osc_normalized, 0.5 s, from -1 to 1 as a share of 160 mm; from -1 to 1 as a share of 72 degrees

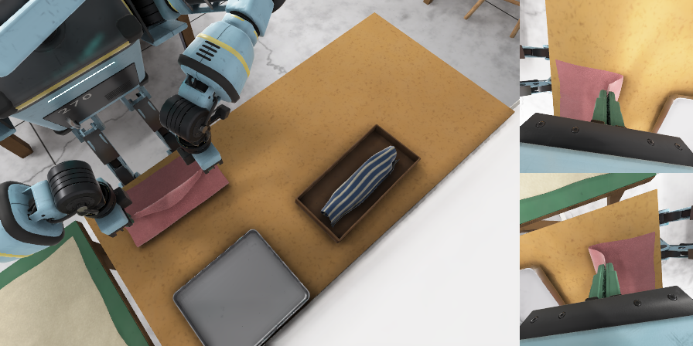R 456 -115 95, 1 -1 -100, -100 7 -1, 2. L 466 113 94, 0 1 -100, 100 -7 -1, 2. Base. Camera 818 25 796, -33 22 -92, 64 77 -4

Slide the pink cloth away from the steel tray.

[-0.426, 0.034, -0.329, 0.000, 0.000, 0.000, 0.92, -0.421, 0.005, -0.328, 0.000, 0.000, 0.000, 0.91, 0.000, 0.000, 0.000]
